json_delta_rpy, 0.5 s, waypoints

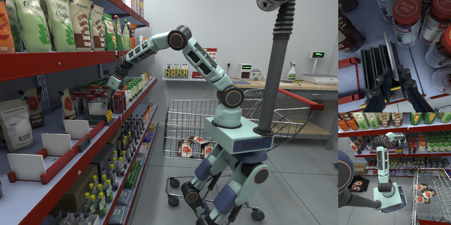R 636 -353 1001, 47 -16 -87, -32 -95 1, 16. Base. Camera 546 798 1317, -24 -92 -32, -97 25 2

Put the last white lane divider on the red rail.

{"arm": {"position": {"x": 1.2, "y": -0.3, "z": -1.4}, "rotation": {"roll": -0.1, "pitch": -0.2, "yaw": 0.0}, "grip": 0.00}}
